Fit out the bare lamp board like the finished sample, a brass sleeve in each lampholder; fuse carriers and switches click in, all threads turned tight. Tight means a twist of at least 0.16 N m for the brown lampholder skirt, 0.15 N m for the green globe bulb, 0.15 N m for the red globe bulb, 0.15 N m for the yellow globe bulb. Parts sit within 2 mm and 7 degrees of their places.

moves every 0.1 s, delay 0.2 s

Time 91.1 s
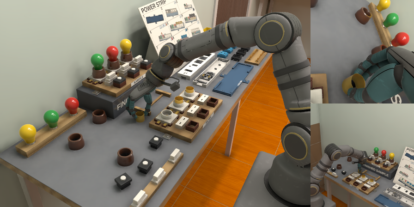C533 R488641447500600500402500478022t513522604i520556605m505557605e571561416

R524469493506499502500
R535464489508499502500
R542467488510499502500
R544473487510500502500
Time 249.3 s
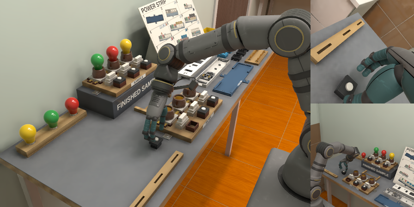C533 R501635415501600500449500414045t512511605i520568605m505568605e574557404

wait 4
R501499500
hold
hold
R500500500
hold
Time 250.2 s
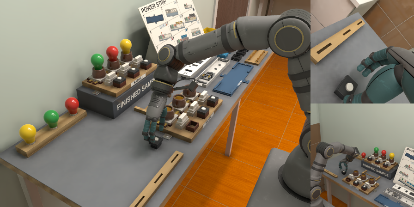C533 R501635415500600500449500414045t512511605i520568605m505568605e574557404

hold
R500504501
R500509501500500501500
R500513501
R500515501t500503500i500497500m500497500
R500513501t500505500i500495500m500495500
R500510501t500505500m500495500
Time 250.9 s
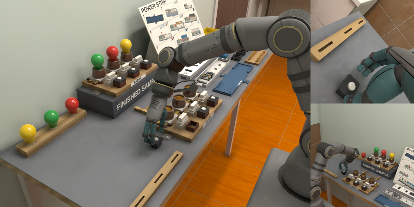C533 R501637415500600500449500414045t512511605i520568605m505568605e573558405

Rt500505500i500495500m500495500
Rt500505500i500495500m500495500
Rt500505500i500495500m500495500
Rt500505499i500498499m500498499
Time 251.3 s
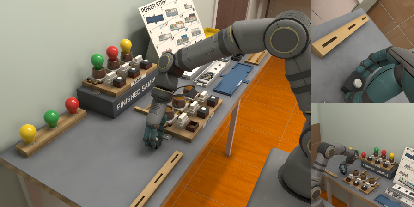C533 R501641415500600500449500414035t513516605i520563605m505563605e572559405

Rt501516496i499493498m500494498
Rt503527491i499488497m500489496
Rt503529490i499486497m499486495
Rt503529490i499484496m499485495
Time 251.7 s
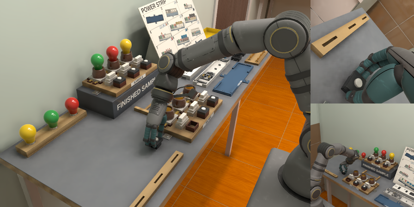C533 R501641415500600500449500414031t512518605i520561605m505561605e572559406

Ri498484496
hold
R501497501
R502493501
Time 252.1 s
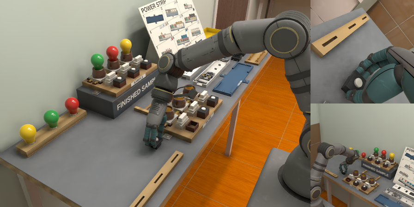C533 R501641415500600500449500414029t513519604i520560605m505560605e572559406

R507484504500501500500
R514475508
R524468514
R535464519
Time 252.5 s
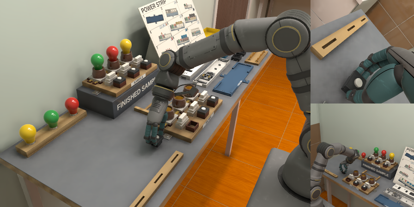C533 R502638416499600500449500414029t513519605i520560605m505560605e573558405

R543465524
R548469527
R548478526
R544490524500501500500
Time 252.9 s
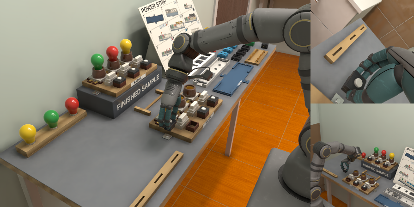C533 R511629421499600500448500414029t513519605i520560605m505560605e581554402

R535504519
R525516514
R515521509
R507520505
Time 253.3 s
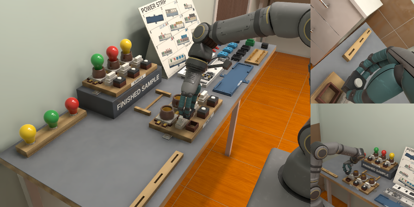C533 R526625429498600500447500415029t513519605i520560605m505560605e588551400

R503514503500500499500
R501508501
hold
hold
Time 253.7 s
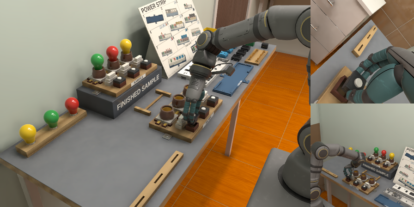C533 R529631431499600500447500415029t513519605i520560605m505560605e588552401

hold
R500501500
R500502500501500500500
R500504500
R500505500
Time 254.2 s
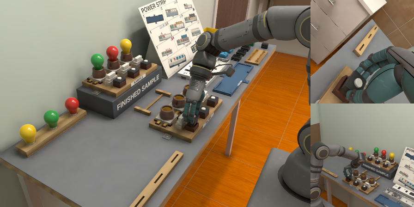C533 R529631430499600500447500415029t513519605i520560605m505560605e588552402

R500507501
R500507501
R500506501
hold
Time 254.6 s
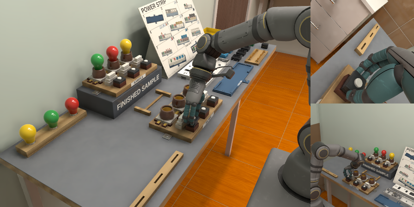C533 R529633430499600501448501415029t513519605i520560605m505560605e587552402

hold
hold
R500506501
R500511501
R500514501
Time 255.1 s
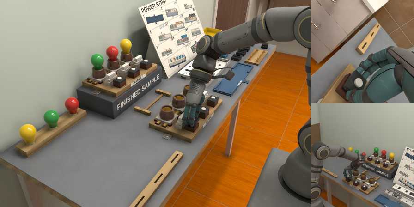C533 R529634430499600501448501415029t513519605i520560605m505560605e587552402

R500514501
R500513501
R499512501
R500510500
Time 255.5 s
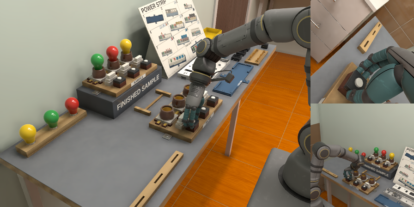C533 R529637430499600501447501415029t513519604i520560605m505560605e586552403

R500509500
R500504501
R500498501
R500498501
hold
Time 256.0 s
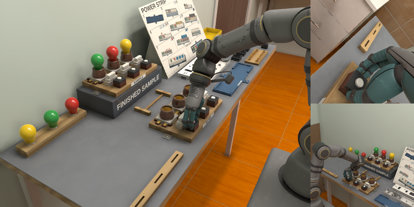C533 R529637430499600501447500415029t513518604i520560605m505560604e586553403

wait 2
Rt501516496i499492498m500493498
Rt500499500i500499500m500499500
Ri500501500m500501500
Rt500499500i500502500m500501500
Rt500499500i500502500m500502500
Rt500498500i500502500m500503500
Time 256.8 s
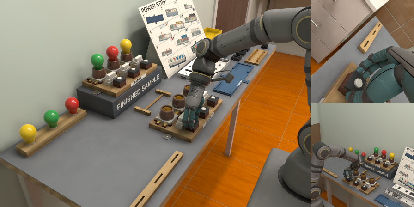C533 R529636430499600501447501415033t513516605i520561605m505561605e586552403

Rt500494500i500506500m500507500
R500499500t500495500i500505500m500505500
Rt500497500i500502500m500502500
Rt500500499m500499500
Rt500501500
